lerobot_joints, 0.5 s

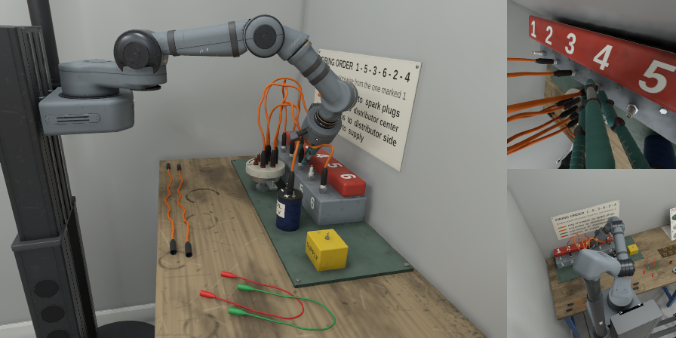R joints 33 -17 74 59 23 78 -121, 663 -30 145, 4 66 -75, 84 -44 -33, 29. Torso joints 938. Base. Camera 174 -991 515, 30 88 -37, 95 -31 3
{"j1.pos": 33.5, "j2.pos": -16.7, "j3.pos": 73.8, "j4.pos": 59.5, "j5.pos": 22.5, "j6.pos": 77.8, "j7.pos": -120.6, "grip.pos": 23, "t1.pos": 937.7, "forward.pos": 0.0, "left.pos": 0.0, "turn_left.pos": 0.0}

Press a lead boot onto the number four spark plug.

{"j1.pos": 35.0, "j2.pos": -13.2, "j3.pos": 67.4, "j4.pos": 51.1, "j5.pos": 11.4, "j6.pos": 95.6, "j7.pos": -120.5, "grip.pos": 23, "t1.pos": 937.7, "forward.pos": 0.0, "left.pos": 0.1, "turn_left.pos": 0.0}
